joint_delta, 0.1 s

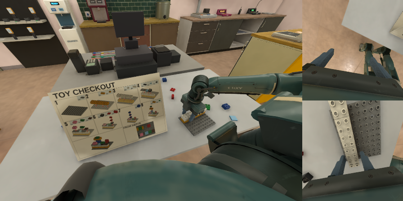R joints 102 89 -123 125 -102 73 -51, 311 -380 43, 0 -1 -100, -100 2 0, 44. L joints 104 99 -78 131 106 -111 34, 261 400 248, 0 0 -100, 0 -100 0, 110. Torso joints 352. Base. Head -29 45. Camera 101 -39 502, 62 -34 -70, -48 -88 0

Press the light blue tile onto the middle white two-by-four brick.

R511511515508512524494500 L500501500500500501500500 B500500500 E501500
